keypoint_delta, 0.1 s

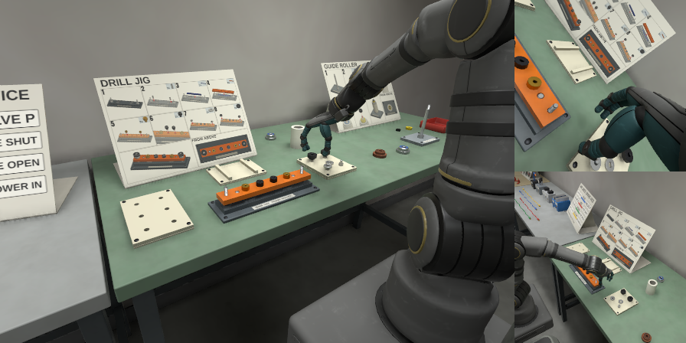R 159 278 704, 0 100 -1, -70 0 71, 48, tips 12 9 104, 20 70 106, 5 69 105. Base. Camera 369, 0 44 90, 100 0 0

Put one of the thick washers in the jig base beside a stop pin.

R543513533504500506496500496t500500500i500500500m500500500 B500500500
